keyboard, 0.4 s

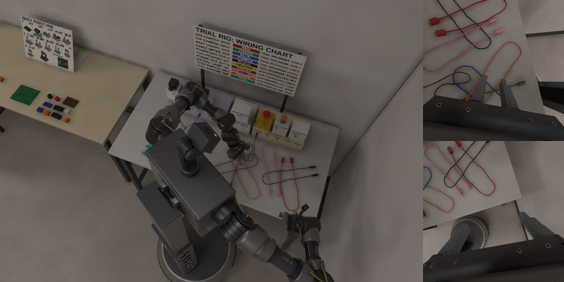R 385 1665 456, 17 93 33, 89 0 -45, 110. L 158 1748 816, 37 87 -34, -68 1 -73, 28. Base. Camera 1874, -1 88 48, 100 1 0

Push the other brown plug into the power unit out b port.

L> a15 s25 e16
